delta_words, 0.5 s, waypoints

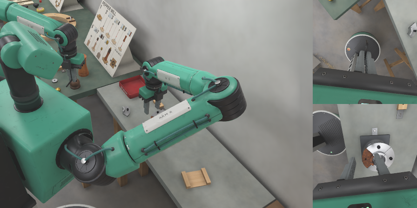R 24 825 899, -1 100 1, 78 0 63, 46. L -322 768 1009, -1 100 -1, 98 1 -20, 4. Base. Camera 1855, 3 66 75, 100 -5 0

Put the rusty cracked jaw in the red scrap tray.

R right 18 down 9 near 19 tipnear 1 cw 7 L left 1 down 1 away 1 tipaway 0 close 4 B501500500
